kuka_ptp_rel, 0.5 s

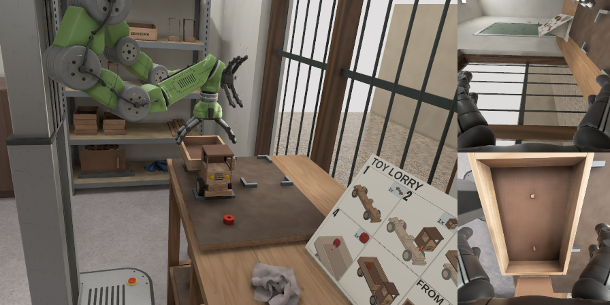R joints -29 -26 69 67 56 -142 84, 401 -16 942, 0 1 -100, 100 1 0, 126, tips 18 -96 131, 18 97 132, -18 97 132, -18 -97 132. L joints 32 18 24 54 137 -128 -38, 590 222 1109, 33 -94 0, 0 -1 -100, 126, tips 18 97 130, 18 -97 132, -18 -98 131, -18 98 132. Torso joints 787. Base. Camera 136 -1144 1364, 28 89 -36, 96 -27 8

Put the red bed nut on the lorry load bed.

R: PTP_REL {A1 9.94, A2 4.63, A3 11.30, A4 -12.32, A5 6.29, A6 -8.04, A7 -22.51}
R: SET_thumb({thumb_x 0.0, thumb_y 17.8, thumb_z 11.1})
R: SET_index({index_x 0.0, index_y -19.1, index_z 12.3})
R: SET_middle({middle_x 0.0, middle_y -19.2, middle_z 12.4})
R: SET_ring({ring_x 0.0, ring_y 17.6, ring_z 12.0})
L: PTP_REL {A1 -0.06, A2 1.16, A3 -2.87, A4 1.74, A5 -0.08, A6 0.09, A7 -0.02}
SET_torso({t1 3.1})
